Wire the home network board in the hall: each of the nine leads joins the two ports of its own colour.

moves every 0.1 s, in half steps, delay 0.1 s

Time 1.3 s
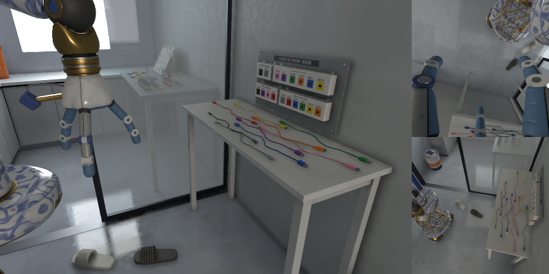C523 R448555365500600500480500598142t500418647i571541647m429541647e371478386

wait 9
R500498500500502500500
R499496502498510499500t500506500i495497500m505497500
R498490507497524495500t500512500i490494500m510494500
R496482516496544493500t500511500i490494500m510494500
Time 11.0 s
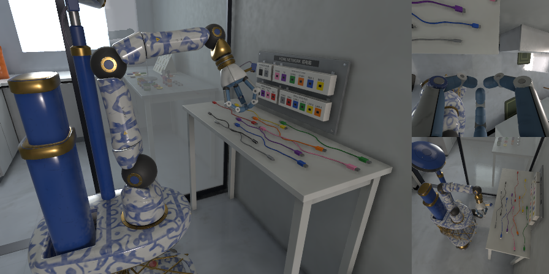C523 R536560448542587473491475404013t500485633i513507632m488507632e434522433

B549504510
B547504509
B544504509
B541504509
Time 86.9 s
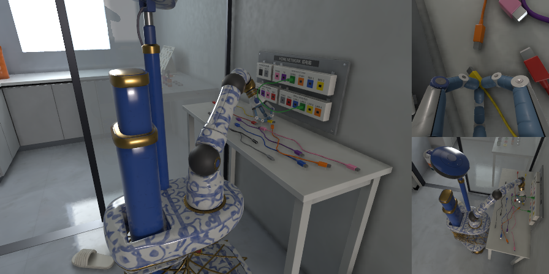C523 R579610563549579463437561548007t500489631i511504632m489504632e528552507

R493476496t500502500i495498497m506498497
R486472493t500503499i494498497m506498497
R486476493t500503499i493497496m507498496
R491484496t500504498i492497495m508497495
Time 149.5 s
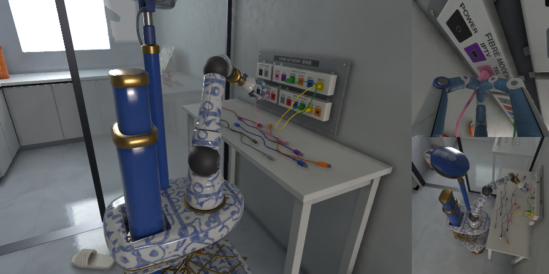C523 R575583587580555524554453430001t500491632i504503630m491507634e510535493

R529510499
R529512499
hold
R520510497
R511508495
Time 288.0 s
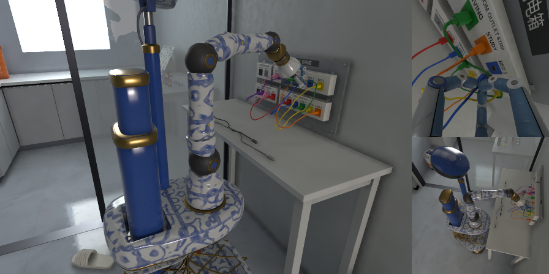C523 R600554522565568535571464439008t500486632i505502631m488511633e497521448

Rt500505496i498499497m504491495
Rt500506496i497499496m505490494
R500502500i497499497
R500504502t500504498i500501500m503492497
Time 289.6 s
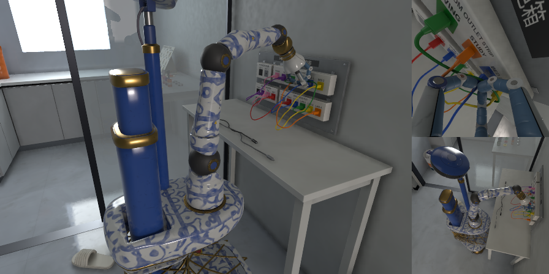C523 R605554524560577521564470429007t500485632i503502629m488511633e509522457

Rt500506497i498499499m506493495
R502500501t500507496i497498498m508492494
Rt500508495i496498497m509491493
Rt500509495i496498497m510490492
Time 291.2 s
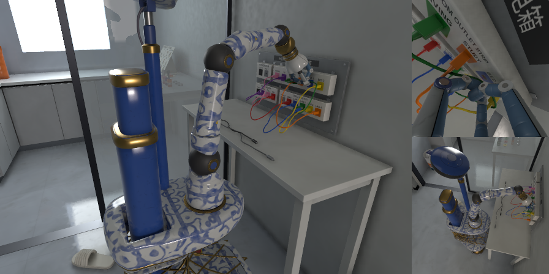C523 R608555526560577521564470429001t500494631i490493618m497505630e511523459

R509502504t500506496i505503509m505493495
R511502503t500508495i504503507m507493493
R511502503t500510493i502501505m509491491
Rt500512492i500501504m512490489
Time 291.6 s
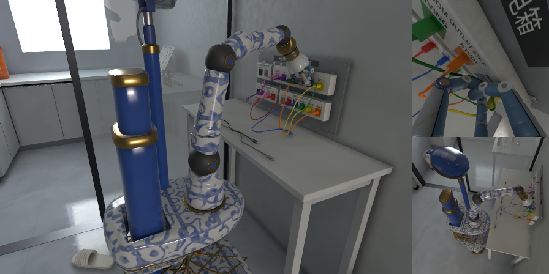C523 R610555526560577522564470429002t500493632i489493619m496505632e512523459

R502502501t500513490i499500502m514489486
R493502498t500514489i498499501m515488484
R490500494t500516487i496498498m517487481
R493498496t500514489i498499500m514488484
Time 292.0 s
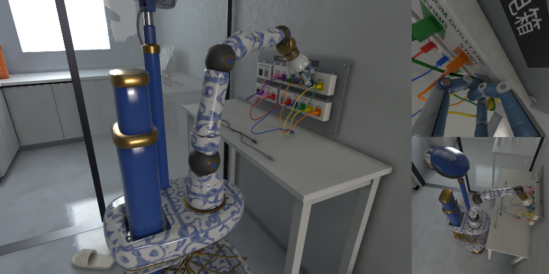C523 R609555526560577521564470429001t500495632i487493619m498505632e512523459

Rt500510493i503502505m510490490
Rt500507495i506503508m506491493
Rm507492493
Rt500505495i508504508m505494493
Rt500497497i517510511m497498497
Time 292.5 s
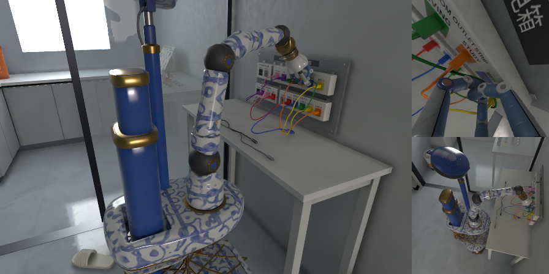C523 R609555525560577521564470429001t500495633i487493620m498506633e511523459

Rt500489499i525514512m489503500
Rt500487500i528516512m487504500
Rt500488500i523514512m489503501
Rt500492500i520511509m494501500
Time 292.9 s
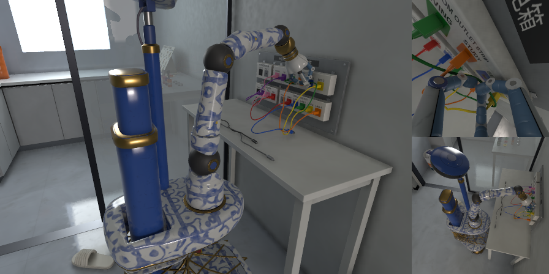C523 R608554525560577521564470429007t500484633i502502626m488509632e511523458

Rt500494500i518510508
R509500504499500502500i520511508
Rt500498500i522511508
Rt500499500i523512508
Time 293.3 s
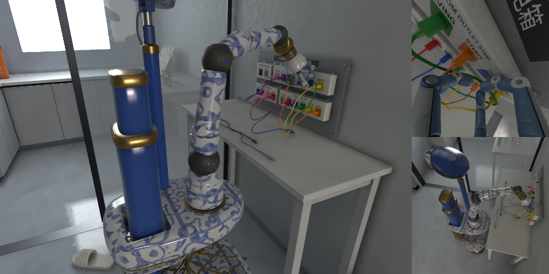C523 R607554525561576521564469429018t500477632i507505628m484510633e510522458

R511502503t500501500i524511509
Rt500502500i525512509
R504500501i526512509
R490498494t500503500i527512509
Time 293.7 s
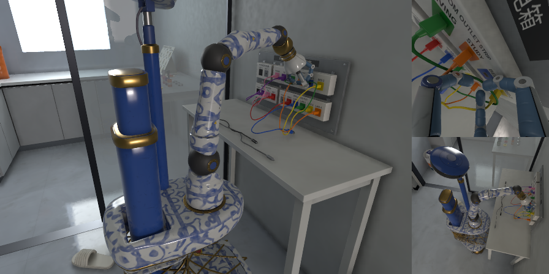C523 R607554525561576522563469429020t500478632i510508629m484510633e510522457

R463498483i526511509
R430500468i522509506
R409514459499502504500i503501501
R403534458499504502500i486493496
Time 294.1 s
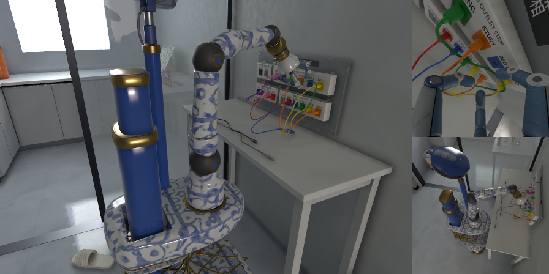C523 R596554520561577521564470429037t500481632i536518638m484510633e502521452

R415560464i482492495
R426580469499504502500i485493496
R440594474499502502500e457510461
R448600474e465512466
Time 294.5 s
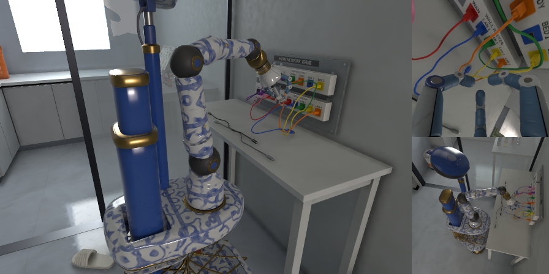C523 R579568512561577519562469427024t500481632i519511634m484510633e487522441

R455594476e471510476
R463584483497500503500e481506488
R477564489497500505500
R486544495
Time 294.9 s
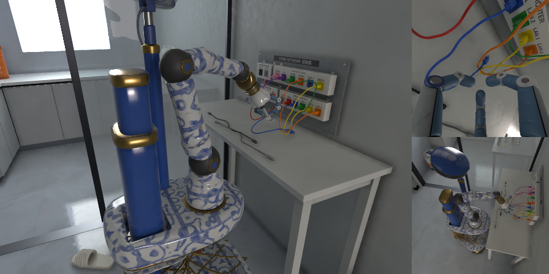C523 R570588508560578518562469428022t500481632i517509633m484510633e480524435

R494524500499500502500
R500512502
hold
hold
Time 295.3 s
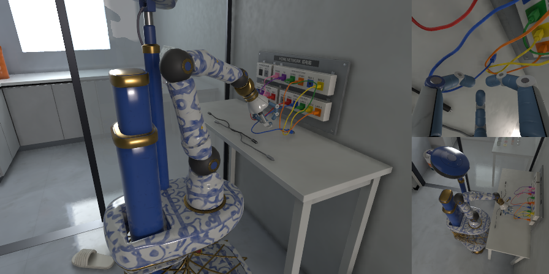C523 R569592508559579518562469428022t500481632i517509633m484510633e480524436

hold
hold
R507504502
R517510504500498500500
R526516506
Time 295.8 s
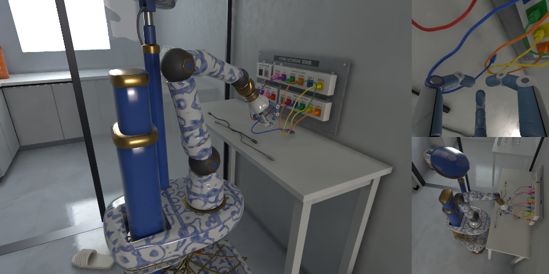C523 R570593508559579518563469428022t500481632i517509633m484510633e481524436

R530518505500498500500
R526518506
R522518505
R517518504500498500500
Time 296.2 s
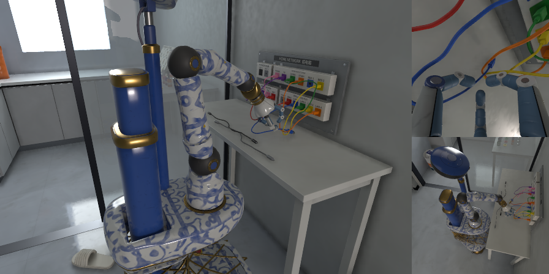C523 R576597510559579518563469429022t500481632i517509633m484510633e486523440

R513518503
R509516502
R504512501
R502508500
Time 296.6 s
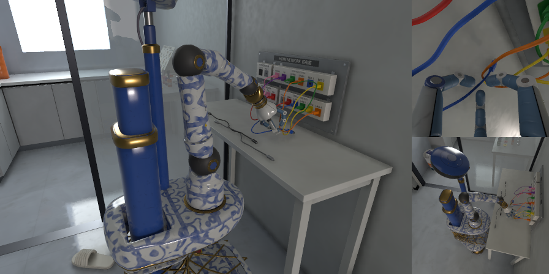C523 R578601510559579519564469430022t500481632i517509633m484510633e489522443

hold
R500502500
hold
hold
hold
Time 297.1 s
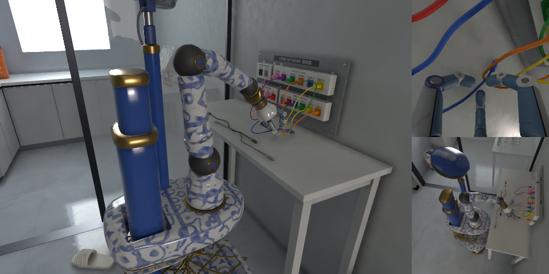C523 R578601510559579519564469430022t500481632i517509633m484510633e489522443

Rt500503501i495498500m504497500
hold
Rt500504500i495497499m504497500
Rt500504500i495497500m505497500
Rt500504500i495497500
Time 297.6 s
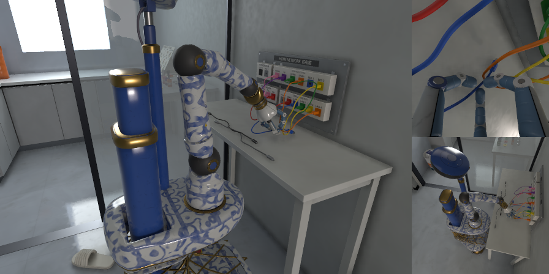C523 R578601510559579519564469430013t500485633i512507633m488507633e489522443

Rt500504500m505498500
Rt500505500i495497500m505497500
Rt500505500i495497500m505497500
Rt500505499i494497499m505497499
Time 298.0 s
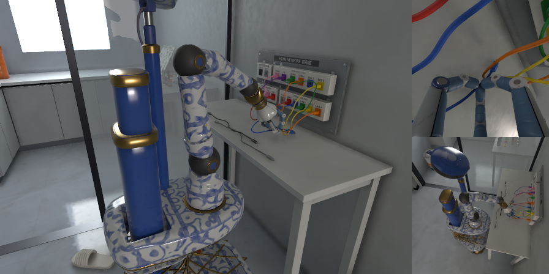C523 R578601510559579519564469430004t500489633i508505634m492505634e489522443

Rt500506499i494496498m502499498
Rt500502498i495497497m503498498
Rt500505496i492496494m507495495
Rt500508494i488493490m511492492
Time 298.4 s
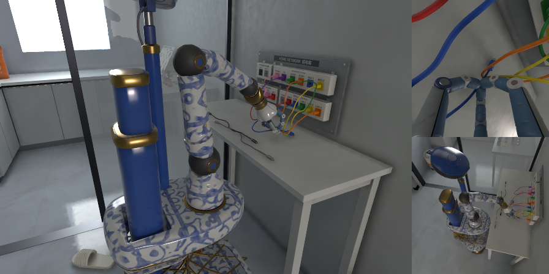C523 R578601510559579519564469430002t500491634i507504636m492505634e489522443

Rt500511493i486492487m514491489
Rt500510493
hold
hold
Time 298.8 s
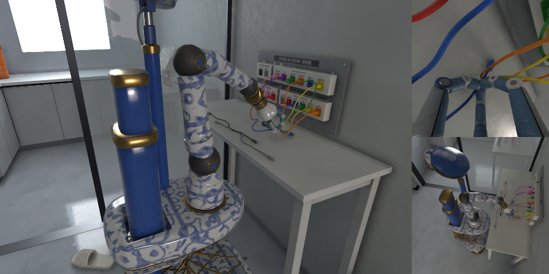C523 R578601510559579519564469430000t500492633i506503635m494504633e489522443

hold
hold
hold
hold
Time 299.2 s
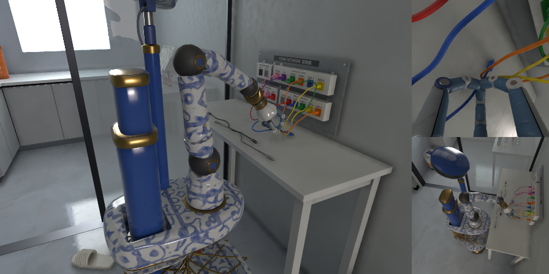C523 R578601510559579519564469430000t500492633i506503635m494504633e489522443

hold
R500488500499500504500
R498476499498500507500
R495458495495502514500
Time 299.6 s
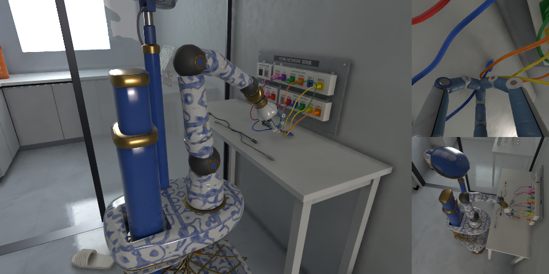C523 R578600510557580519565470430000t500492633i506503635m494504633e489522443

R490444494494502518500
R483440490494504518500
R475446484496506516500
R466460473497514511500
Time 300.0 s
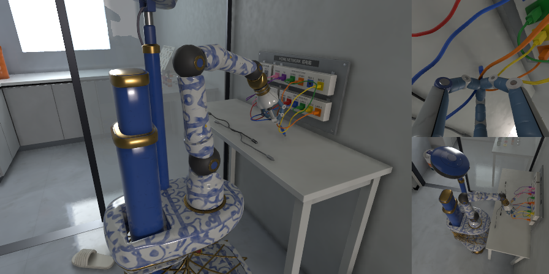C523 R575589508548587514566475429000t500492633i506503635m494504633e489522441

R460478463498522507500
R460494454500528500500
R466508449501532496500
R480518445499534494500
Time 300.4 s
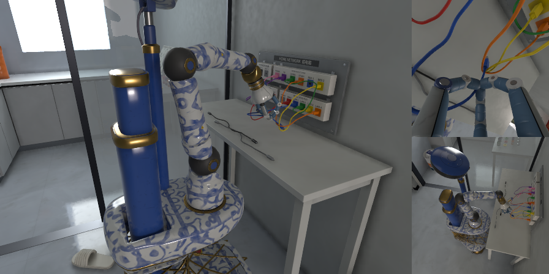C523 R567585500547588507555477420000t500492633i506503635m494504633e483524437

R497524445499536494500
R509530446499538494500e486504503
R513532447498536492500e494500508
R518536450498534492500
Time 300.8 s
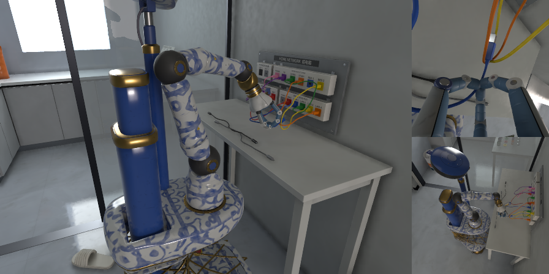C523 R567591488551586493530475408000t500492633i506502635m494504633e476525436

R521538451498534492500
R525542452496532493500
R525544450494532493500
R525546452495532495500
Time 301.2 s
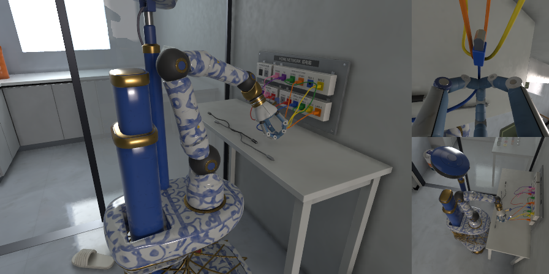C523 R572598478553582480506472404000t500491633i506500634m493505634e477524440

R525548452495530495500
R527538466497522495500i487495490
R519528479497518497500
R513516486499512496500
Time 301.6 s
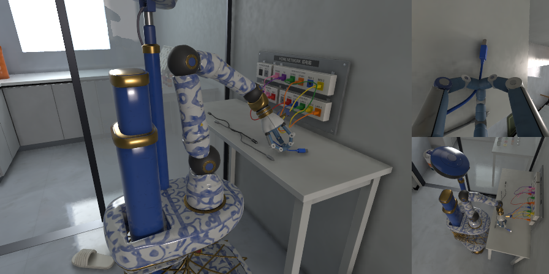C523 R577607470551580467486469406000t500492633i505501633m494504634e485523446

R507506494
hold
R500500500
hold
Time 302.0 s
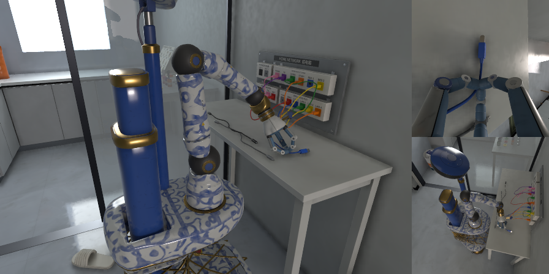C523 R579608468550579465482469406000t500492633i505501633m494505634e487522448

hold
hold
hold
hold
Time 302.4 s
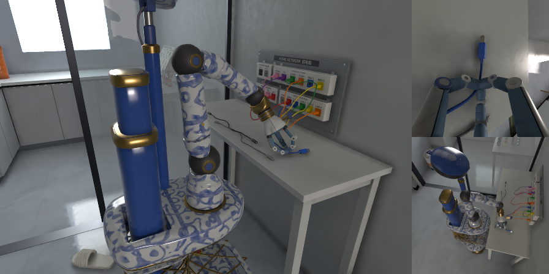C523 R579608468550579465482469406000t500492633i505501633m494505634e487522448

hold
Rt500508494i488495490m511492490
Rt500503497i495499494m505496494
Rt500494499i505505498m495502498
Rt500489500i511508499m490505499
Rt500488502i512509501m489505500
